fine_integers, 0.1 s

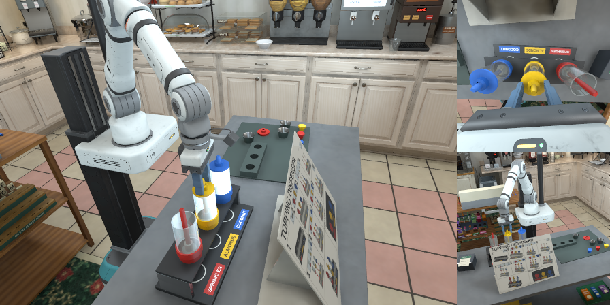R 521 -308 231, 0 1 -100, 11 -99 -1, 42. Base. Camera 799 -819 690, -31 78 -54, 94 33 -6
52067,-30808,23088,-31268,-1739,9,4228,0,0,0

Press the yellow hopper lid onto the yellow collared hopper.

52149,-30735,26363,-31275,-1741,-10,4228,12,0,0
